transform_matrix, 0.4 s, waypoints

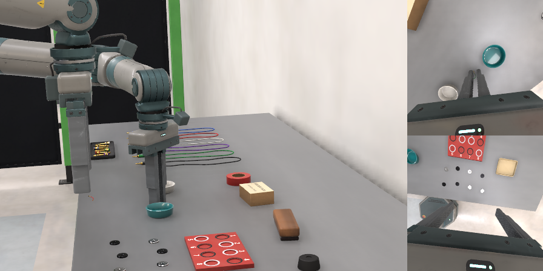R 465 -533 188, 0 0 -100, 0 -100 0, 128. L 609 -147 12, 0 0 -100, -64 -77 0, 12. Camera 508 -1601 464, 14 97 -21, 99 -15 -4
right matrix: 1.000 0.000 -0.002 0.465 0.000 -1.000 0.002 -0.533 -0.002 -0.002 -1.000 0.188; gripper: 0.128
left matrix: 0.767 -0.642 -0.003 0.609 -0.642 -0.767 -0.001 -0.147 -0.002 0.003 -1.000 0.012; gripper: 0.012

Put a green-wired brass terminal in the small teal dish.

right matrix: 1.000 0.000 -0.001 0.465 0.000 -1.000 0.001 -0.533 -0.001 -0.001 -1.000 0.188
left matrix: 0.767 -0.642 -0.004 0.608 -0.642 -0.767 0.000 -0.146 -0.003 0.003 -1.000 0.010
